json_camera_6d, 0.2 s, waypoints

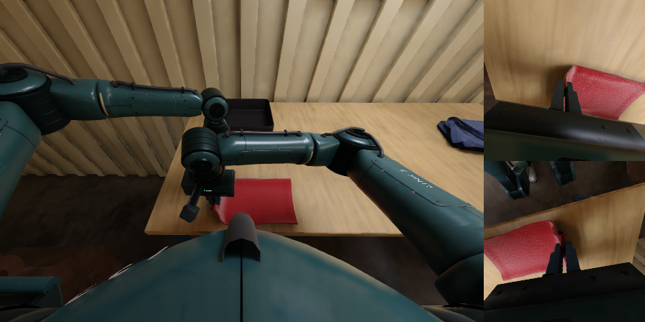R -73 106 440, -2 60 80, -100 -4 0, 8. L -67 22 515, -1 73 68, 100 2 -1, 5. Base. Head 0 48. Camera 1287, 0 -67 -74
{"right": {"position": [-0.073, 0.106, 0.440], "rotation": [-0.031, 0.802, -0.596, -0.999, -0.035, 0.003], "gripper": 0.008}, "left": {"position": [-0.067, 0.022, 0.515], "rotation": [0.023, -0.679, 0.734, 1.000, 0.025, -0.009], "gripper": 0.005}, "base": [0.000, 0.000, 0.000], "head": [-0.002, 0.839]}

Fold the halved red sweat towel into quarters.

{"right": {"position": [-0.053, 0.101, 0.432], "rotation": [-0.026, 0.802, -0.597, -0.998, -0.058, -0.035], "gripper": 0.005}, "left": {"position": [-0.046, 0.016, 0.507], "rotation": [0.019, -0.684, 0.729, 0.998, 0.054, 0.024], "gripper": 0.000}, "base": [0.000, 0.000, 0.000], "head": [-0.002, 0.838]}
